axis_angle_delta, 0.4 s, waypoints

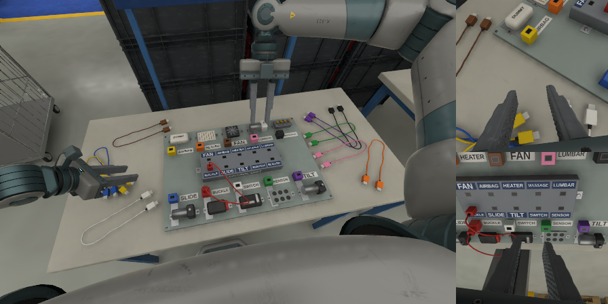R 493 -185 218, -46 8 -88, -17 -98 0, 33. L 454 264 85, 41 -44 -80, -73 -69 0, 45. Base. Head -11 57. Camera 123 -12 645, 53 -10 -84, -19 -98 0

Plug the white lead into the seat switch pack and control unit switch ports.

right position: 0.0 0.0 0.0
left position: -5.7 -2.1 -3.7; rotation: -0.61 -0.47 -0.64 19.2
base: 0.0 0.0 0.0
